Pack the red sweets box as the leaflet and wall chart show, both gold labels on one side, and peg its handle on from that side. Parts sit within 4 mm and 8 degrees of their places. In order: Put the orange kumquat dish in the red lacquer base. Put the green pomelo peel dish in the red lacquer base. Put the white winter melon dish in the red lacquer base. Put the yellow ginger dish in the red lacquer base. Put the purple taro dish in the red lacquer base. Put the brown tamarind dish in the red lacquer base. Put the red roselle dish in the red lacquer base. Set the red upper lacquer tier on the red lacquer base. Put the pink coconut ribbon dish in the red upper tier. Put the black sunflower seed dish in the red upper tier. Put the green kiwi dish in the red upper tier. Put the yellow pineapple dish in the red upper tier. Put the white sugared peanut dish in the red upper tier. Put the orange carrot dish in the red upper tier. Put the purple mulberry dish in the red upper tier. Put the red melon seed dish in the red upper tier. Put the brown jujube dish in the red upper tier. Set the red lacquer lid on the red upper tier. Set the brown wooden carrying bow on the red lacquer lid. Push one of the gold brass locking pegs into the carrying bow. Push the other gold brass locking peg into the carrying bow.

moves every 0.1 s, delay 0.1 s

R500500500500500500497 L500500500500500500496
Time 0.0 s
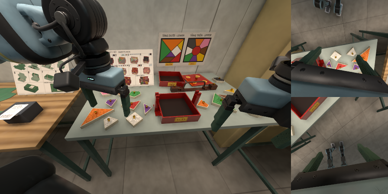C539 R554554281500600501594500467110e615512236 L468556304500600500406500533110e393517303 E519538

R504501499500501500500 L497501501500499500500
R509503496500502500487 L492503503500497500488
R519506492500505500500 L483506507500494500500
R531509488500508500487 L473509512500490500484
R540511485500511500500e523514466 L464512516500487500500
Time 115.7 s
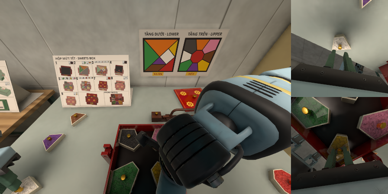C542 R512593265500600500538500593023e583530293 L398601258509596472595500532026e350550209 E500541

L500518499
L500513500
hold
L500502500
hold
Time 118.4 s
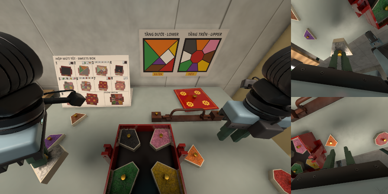C542 R564573288499600500597501477029e632530253 L440565270473596487545501411013e379515269 E500541

R548500521501531499500 L547499513500532499500e550488534
R548501521500530500500 L548500513500532500500
R545503520500529500500 L548501514501532500500
R540504518500527499500 L548504514500531499500
R528505513501519499500 L544515512500529499500e544504518
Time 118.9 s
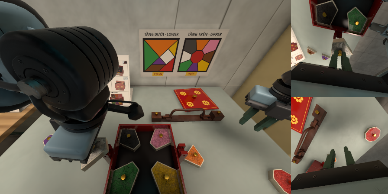C542 R588575298499600500571500429029e638536242 L466566278470595504487501401013e407512286 E500541

R516505507501512499500 L537527511500525499500e537500511
R506503503 L522535507501515499500e524505508
R502501501 L508537503501506499500e511514508
R499500500500500500500 L501531501e504516507
R499500500 L499520501e502511504
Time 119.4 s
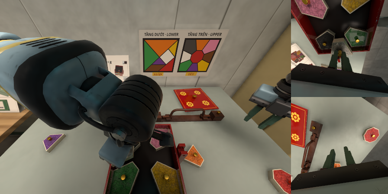C542 R593576300500600501562500422029e639537240 L477582281473596512463501407013e419517291 E500541

L500509500e500505502
hold
hold
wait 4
L499500500
L497500501500501500500
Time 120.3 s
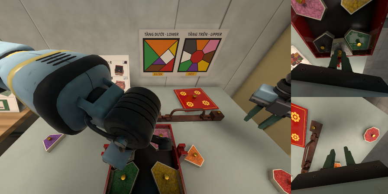C542 R593576300500600501563500422029e639537240 L477585281473596512463501407013e419518292 E500541

L496501501
L497503500
L498504500
L499505500
L500505500
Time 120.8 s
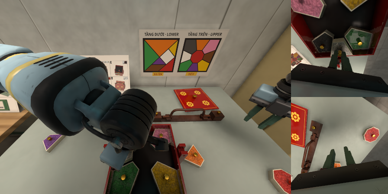C542 R593576300500600501563501422029e639537240 L476586281473596512462501407013e417519292 E500541

L500505500
L500505500
L500506500
L500506500
L500505500
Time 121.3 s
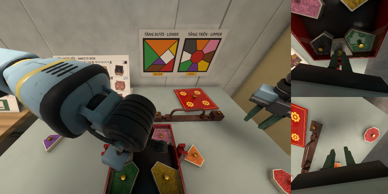C542 R593576300500600501563501422029e639537240 L476589281473596512462501407013e418521292 E500541

L500505499
L500505500
L500505500
L500504500
L500503500
